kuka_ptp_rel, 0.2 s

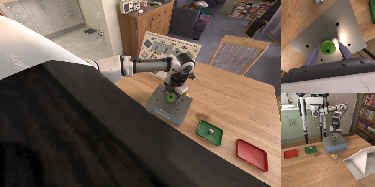R joints -82 102 88 124 -101 -86 -23, 616 135 115, 0 0 -100, -30 -95 0, 67. Torso joints 554. Base. Camera 230 47 590, 49 39 -78, 62 -78 0

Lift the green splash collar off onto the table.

GRIP(26.6)
